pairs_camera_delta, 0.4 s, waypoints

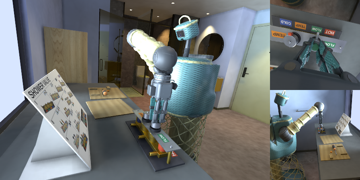R 89 108 543, -9 96 25, 27 26 -93, 20. Base. Camera 364, 9 -96 -25

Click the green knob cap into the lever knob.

position x=+0 y=+0 z=+0 rotation rx=+0.3 ry=-0.3 rz=+0.1 grip=+10 | base forward=+0 left=+0 turn_left=-0.1
